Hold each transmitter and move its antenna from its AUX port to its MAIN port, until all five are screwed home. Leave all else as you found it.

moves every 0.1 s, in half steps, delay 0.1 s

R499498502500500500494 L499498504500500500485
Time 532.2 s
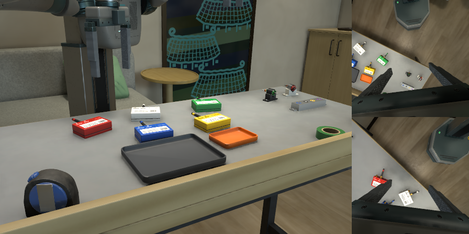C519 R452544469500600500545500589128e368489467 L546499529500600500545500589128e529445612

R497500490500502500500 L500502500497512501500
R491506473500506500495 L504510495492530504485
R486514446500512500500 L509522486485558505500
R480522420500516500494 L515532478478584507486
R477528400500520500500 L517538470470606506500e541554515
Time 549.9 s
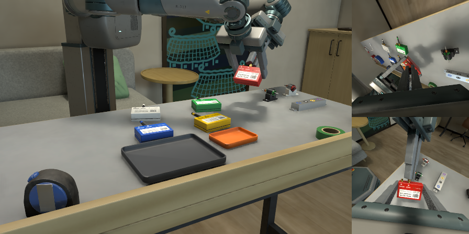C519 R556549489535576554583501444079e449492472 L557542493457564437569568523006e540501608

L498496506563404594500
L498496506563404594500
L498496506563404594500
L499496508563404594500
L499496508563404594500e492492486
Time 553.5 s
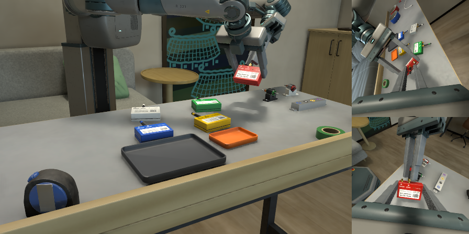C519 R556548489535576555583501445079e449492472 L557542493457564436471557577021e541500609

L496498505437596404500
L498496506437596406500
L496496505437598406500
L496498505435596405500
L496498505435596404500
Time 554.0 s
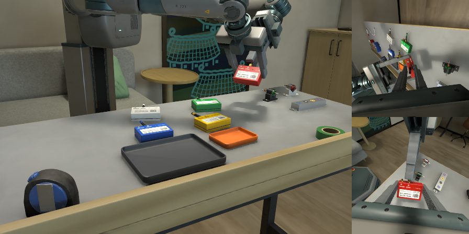C519 R556549489535576555583501445079e449492472 L557542493457564437557574536021e540501608

L497498508435596404500e496502492
L498496506435596404500e495494492
L498496506437596406500
L498496506437596406500
L496498505435596405500
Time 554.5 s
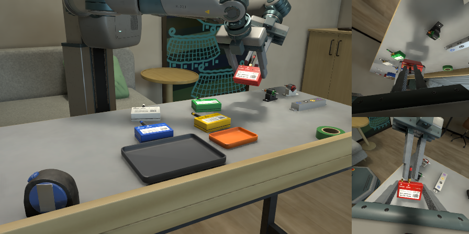C519 R556549489535576555583501445079e449492472 L557542493457564437589521460021e540502608

L496498505435596405500
L496498505435596405500
L496498505435596404500
L496496505435596404500
L496496505435596405500
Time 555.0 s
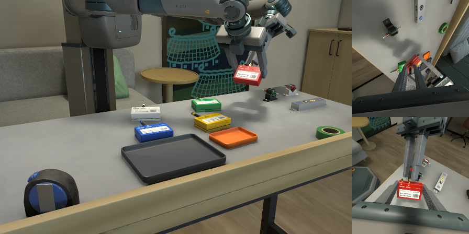C519 R556549489535576555583501445079e449492472 L557542493457564437536448422021e539503607

L496496505438592409500
L496498505451574426500e493498491
L496498505464554446478
L498496506478532468500
hold
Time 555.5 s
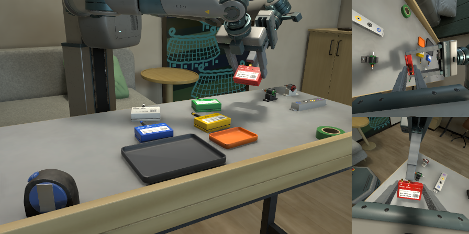C519 R556549489535576555583501445079e449492472 L557542493457565437459424450016e539504607

hold
L497498508501496503500
L497498508519470528500
L497498508539442557500
L498498506554418580500
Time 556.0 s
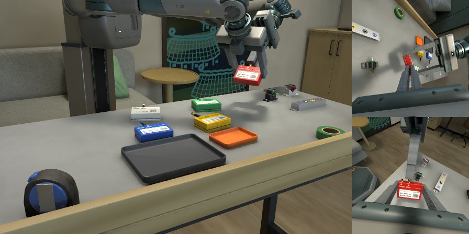C519 R556549489535576554583501445079e449492472 L557542493457564437456424453006e539504608

L498498506562408591500e492488493
Re509500503 L496498505563404594500e495490490
L498496506565402596500
L497496508565402596500
L497498508566402597500
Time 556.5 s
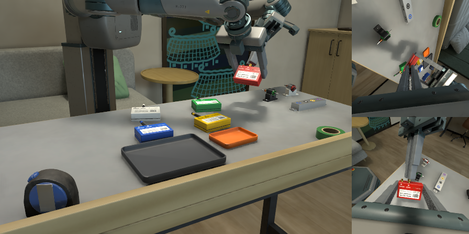C519 R556549489535576554583501445079e449492472 L557542493457564436536448423006e540503608

L497498508566402597500e493488491
L498498506566402597500
L496496505565402595500
L498498506565402596500
L498498506565402596500
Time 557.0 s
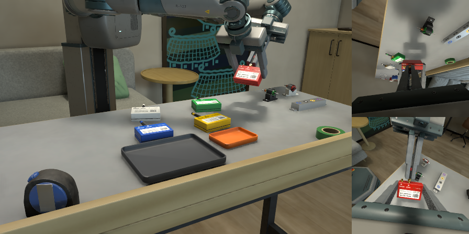C519 R556549489535576554583501445079e449491472 L557542493457564437590522461006e540502608

L498498506566402597500
L498498506566402597500
L498496506566402597500e490488492
L498496506565400596500
L499496508565402596500
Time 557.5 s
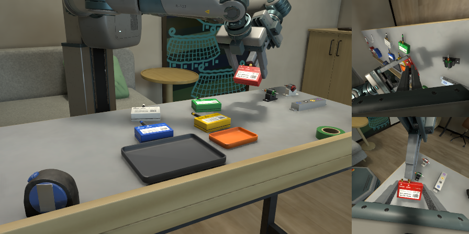C519 R556549489535576554583501444079e449491472 L557542493457564437555574538006e540502608

L499496508565402596500
L499496508565402596500
L500496506566402597500
L500496506566400597500e491490490
L500496506566400597500
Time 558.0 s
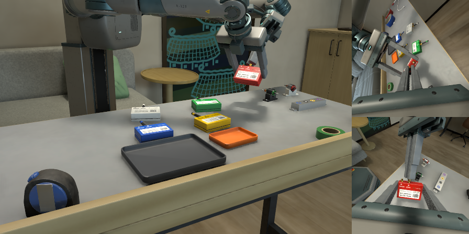C519 R556549489535576554583501444079e449492472 L557542493457564437466554577006e541500609

L499496508565400596500
L499498508565400596500
L499498508565402596500
L500498506566402597500e492488488
Re508504503 L498496506563406594500
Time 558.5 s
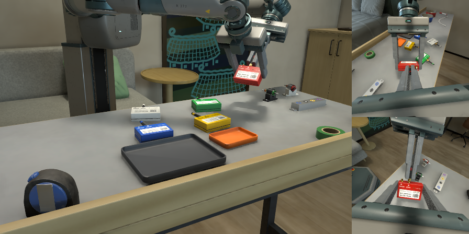C519 R556549489535576554583501445079e449492472 L557542493457564437410472533006e541499609

L498496506547430569500e490488488
hold
hold
hold
hold
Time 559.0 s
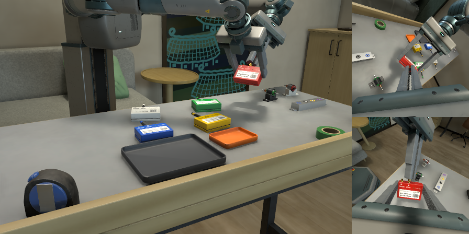C519 R556549489535576554583501445079e449491472 L557542493457564437422438490006e541497609

hold
L497496508500500500515
hold
hold
hold
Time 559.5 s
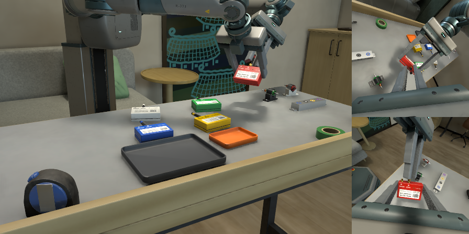C519 R556549489535576555583501445079e449491472 L557542493457564437423437488021e541497609

L496496505496506494500
L494498504480530469500
L494500504461558443500
L494500504446580420500
L494498504439590411500
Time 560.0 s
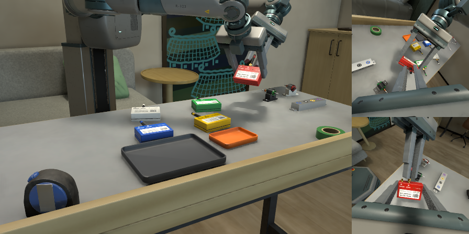C519 R556549489535576555583501445079e449491472 L557542493457565437413452510021e541497609

L496498505437594406500
L496498505437596406500
L496498505435596405500
L496496505435598405500
L496498505435598404500e488500487
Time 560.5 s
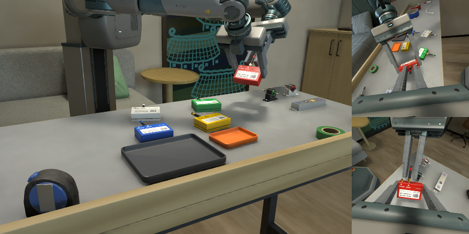C519 R556549489535576555583501445079e449491472 L557542493457564437439531573021e541500609

L496496505435596404500
L496498505435596404500
L498498506437596406500
L496498505437596406500
L496498505437596406500
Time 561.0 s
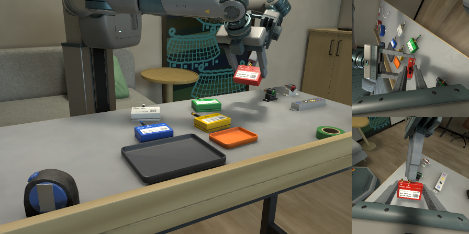C519 R556549489535576555583501445079e449491472 L557542493457564437516575565021e541501609

L495496507435596404500
L497496508435596404500
L498496506435596404500e492498486
L498498506437596406500
L496498505437596406500
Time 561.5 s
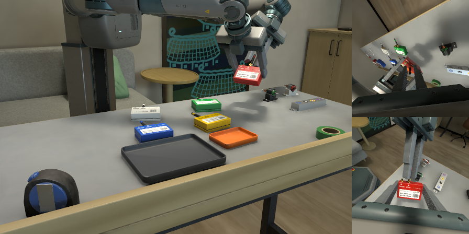C519 R556549489535576555583501445079e449491472 L557542493457564437584554498021e540502609

L496496505437596406500
L498498506435596405500
L496498505435596405500
L496498505435596405500
L496496505435596404500e495498492
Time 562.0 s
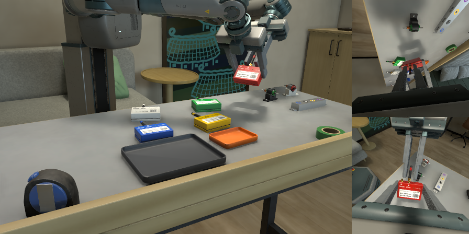C519 R556549489535576555583501445079e449491472 L557542493457564437572482433021e540503608

L496496505435596404500
L498496506435596405500
L498496506437596406500
L496498505438592409500
L496498505449574426500
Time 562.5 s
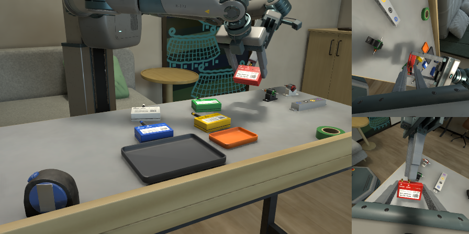C519 R556549489535576555583501445079e449491472 L557542493457565437492428432021e539503608

L496498505463554446478
L498496506480532469500
hold
L496498505496506494500
L496498505501496503500
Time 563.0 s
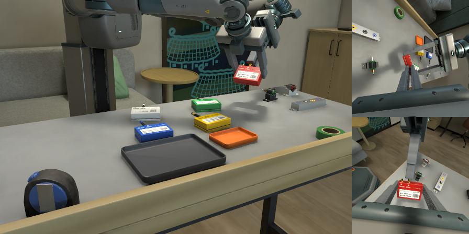C519 R556549489535576554583501445079e449491472 L557542493457565437451425456006e539504607

L498498506519470528500
L497498508539442557500e496488494
L498498506554418580500
L498498506561408589500
L498498506563404594500
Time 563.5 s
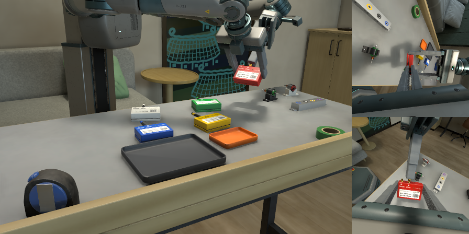C519 R556549489535576554583501445079e449491472 L557542493457564437491427432006e540504608

L498498506565402595500
L496498505565402596500
L495498507565402596500
L495498507565402596500
L498498506566402597500e489486490
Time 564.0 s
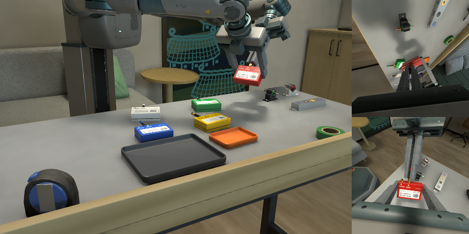C519 R556549489535576554583501445079e449491472 L557542493457564436572482433006e540503608

L498498506566402597500
L498496506566402597500
L496498505566402597500
L496498505565402596500
L498498506565402596500
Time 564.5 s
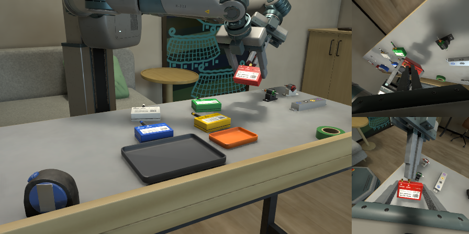C519 R556549489535576554583501444079e449491472 L557542493457564437583555500006e540502608

L498498506565402596500e493492491
L497496508566402597500
L497496508566402597500
L497496508566402597500
L497496508565402596500
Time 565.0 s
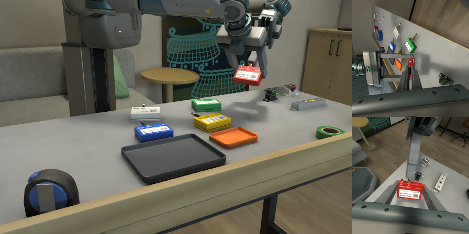C519 R556549489535576554583501444079e449491472 L557542493457564437512573567006e540501609

L497496508565400596500e498490493
Re510506502 L499496508565400596500e498488493
L499496508566400597500e495488492
Re508510503 L497498508566402597500e491492490
L498498506566400597500
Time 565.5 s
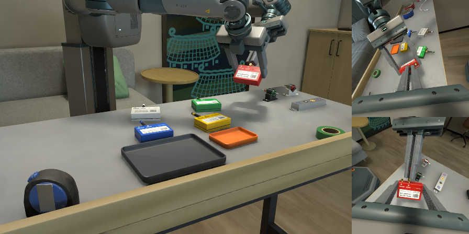C519 R556549489535576554583501445079e449491472 L557542493457565437429519568006e541499609

L498496506565400596500
L498494506565400596500
L497496508561406593500
L498496506545430568500
L498498506526460539500
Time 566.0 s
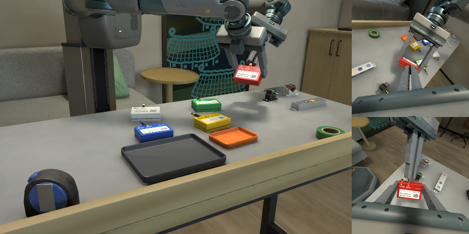C519 R556548489535576554583501445079e449491472 L557541493457564437416447503006e541498610

hold
L497498508504494506500
hold
hold
hold
L498496506500500500515
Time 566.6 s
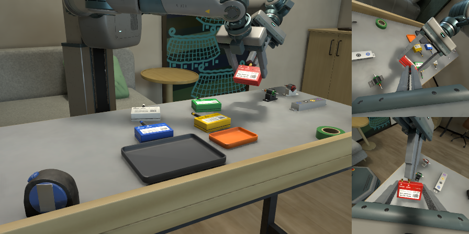C519 R556549489535576554583501445079e449491472 L557542493457564437423437488006e541498610

hold
hold
hold
L494498504496506494500
L494498504480530469500
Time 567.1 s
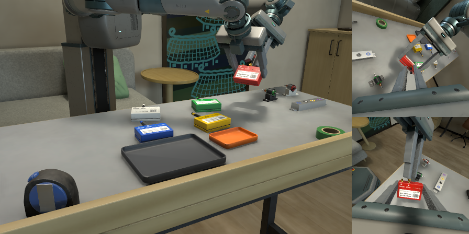C519 R556549489535576555583501445079e449491472 L557541493457564437423437488021e541498610

L495500502461558443500
L497500503446580420500
L497498503439592411500e483502483
L496498505437596406500
L496496505435596405500
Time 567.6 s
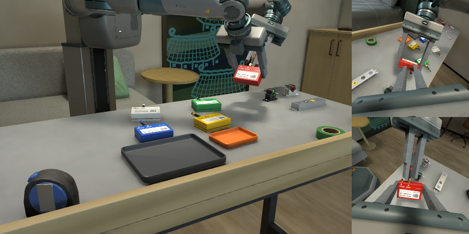C519 R556549489535576555583501445079e449491472 L557542493457564437410471531021e541499609

L496496505435596405500
L495498507435596404500
L497498508435596404500
L498498506437596404500
L496496505437598404500e483496483
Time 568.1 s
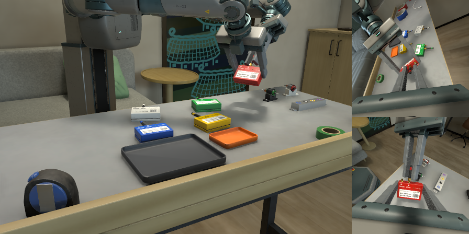C519 R556549489535576555583501445079e449492472 L557542493457564436454545577021e541500609

L494498504437598406500
L496498505437598406500
L498498506435596405500
L496496505435596405500
L498498506435596405500
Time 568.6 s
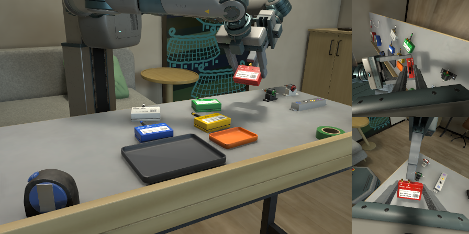C519 R556549489535576555583501445079e449491472 L557542493457564437542576549021e540501608

L495496507435596404500
L496496505435596404500
L495498507435596404500e497498490
L498498506437596406500
L498498506437596406500
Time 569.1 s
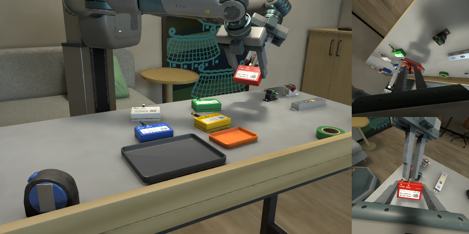C519 R556549489535576555583501445079e449491472 L557542493457564437590535474021e540502608

L496496505437596406500
L496496505435596405500
L496498505435596405500
L496498505435596405500
L496498505435596405500
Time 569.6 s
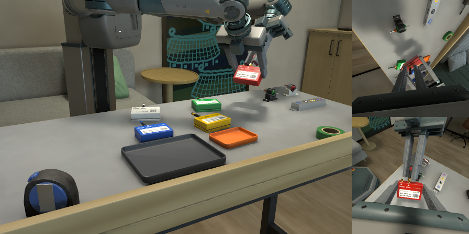C519 R556549489535576555583501445079e449491472 L557542493457565437552461424021e539503607

L496496505435596405500
L496496505438592409500e495492492
L496496505449576426500
L498496506463554446478
L498496506478532468500
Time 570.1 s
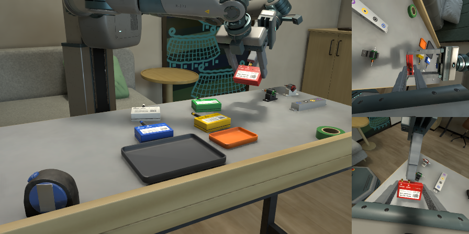C519 R556549489535576555583501445079e449491472 L557542493457565437468424444021e539503607

hold
hold
L495498507503496503500
L495498507519470528500
L495498507539440557500
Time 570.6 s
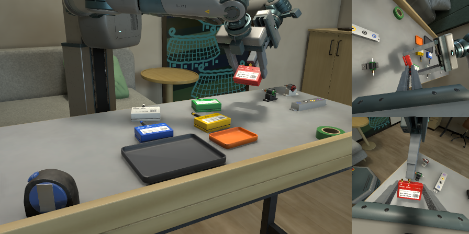C519 R556549489535576554583501445079e449491472 L557542493457564437451424456006e539503607

L497498508554418580500
L498498506560408591500
L496498505563404594500
L496498505565404595500
L496496505565402596500
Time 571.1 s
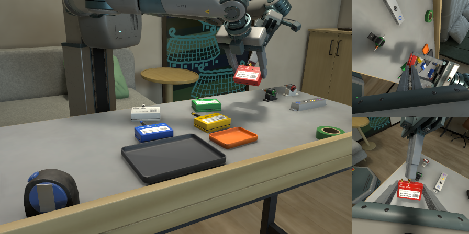C519 R556549489535576554583501445079e449491472 L557542493457564437518437424006e540503608

L496496505566402597500
L496496505566402597500e490486492
L496496505566402597500
L496498505565402595500
L498496506565402596500
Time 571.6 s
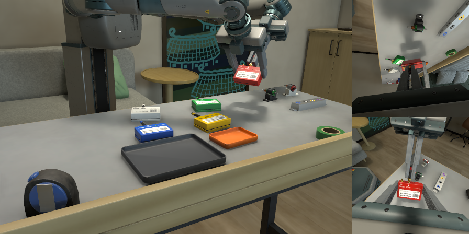C519 R556549489535576555583501444079e449492472 L557542493457564437585506448006e540502608

L498496506565402596500
L498496506565400596500
L498498506566400597500
L498498506566402597500e489488490
L498498506565402596500
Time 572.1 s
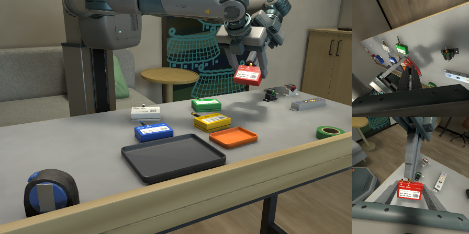C519 R556549489535576554583501444079e449492472 L557542493457564437569569524006e540502609

L500496506565402596500
L500496506565402595500
L500496506566400597500
L500496506566400597500
L500496506566400597500
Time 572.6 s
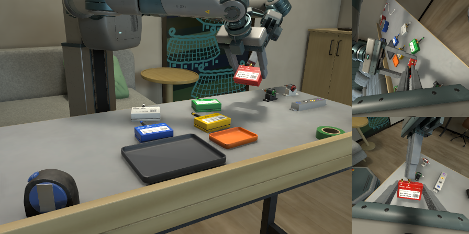C519 R556549489535576554583501444079e449492472 L557542493457564437484564576006e541500609

L500498506565400596500
L499498508565400596500e493492491
L499498508565400596500e495490490
L499498508565402596500e492490486
L497500508566400597500
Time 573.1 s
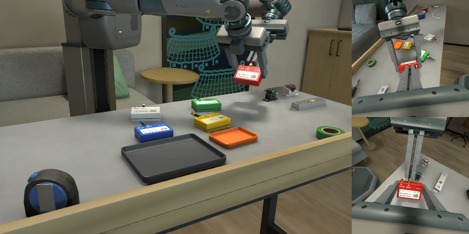C519 R556549489535576554583501445079e449491472 L557541493457564437415495553006e541499609

L498500506564406592500
L498496506548430567500
hold
hold
hold
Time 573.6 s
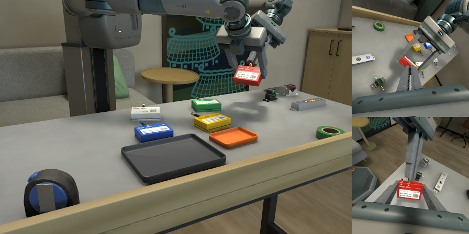C519 R556549489535576555583501445079e449491472 L557541493457565437421439492006e541498609

L498498506501498503500
hold
hold
hold
L498494510
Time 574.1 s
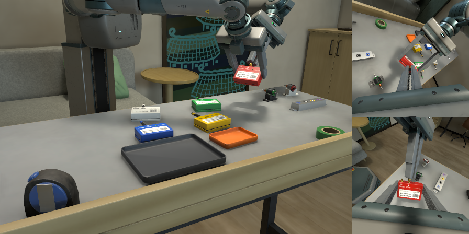C519 R556549489535576554583501445079e449491472 L557541493457564437423437489006e540498608

L500490513
L498488516
L491488518
L484490520
L479492522
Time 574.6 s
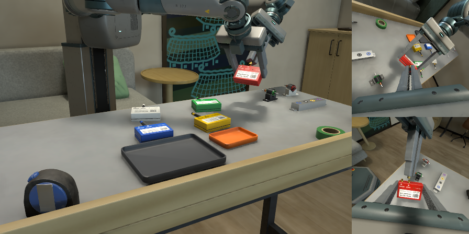C519 R556548489535576555583501445079e449491472 L557540495457565437423438489006e542497611

L473496520
L475498516
L479502511
L485502505
hold
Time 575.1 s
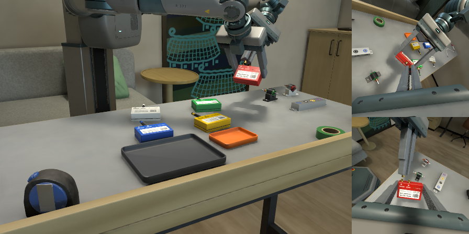C519 R556549489535576555583501445079e449491472 L553540497457565437423437489006e547498618

hold
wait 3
L497498501
hold
L496498499
hold
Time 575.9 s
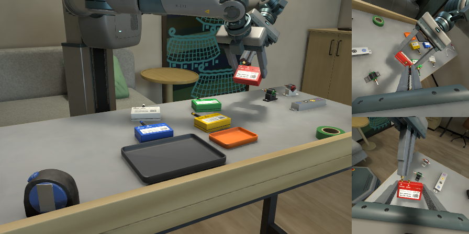C519 R556549489535576555583501445079e449491472 L553541497457564437423437489006e547499618

L496500500
L494502500
L494504498
hold
L496500500
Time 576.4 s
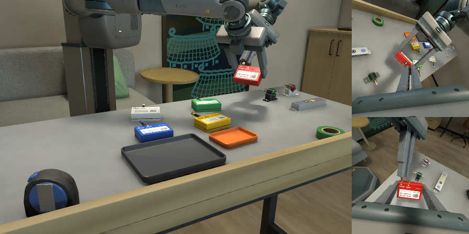C519 R556549489535576555583501445079e449491472 L552541496457564437423437489006e547499617

hold
hold
L497498503480530469500e495502492
L497498503459562438500
L494498504442586415500
L494498504437596406500
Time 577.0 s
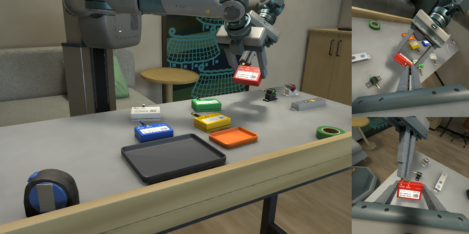C519 R556549489535576554583501445079e449491472 L552541496457565437415448504006e547499617

L496498505434600403500e493516495
L496500505434602401500
L496500505432602400500
L495500507434600401500
L495500507434600403500
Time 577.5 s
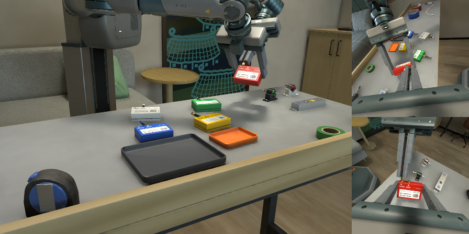C519 R556549489535576554584501445079e449491472 L552541496458565437430521568006e547502618

L498500506434600403500e493514491
L498502506435600404500
L498502506435598404500
L498502506435598404500
L498502506435598404500
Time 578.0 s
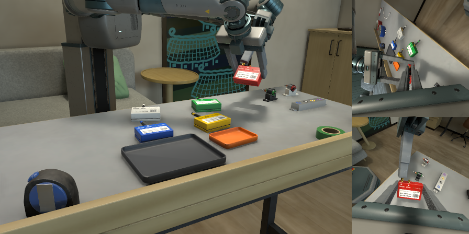C519 R556549489535577554583501445079e449491472 L552542497458564436514574565006e547505618

L500502504435598404500
L500502504437598404500e487506484
L500500504437596406500
L502500505437596406500
L502498505437596404500
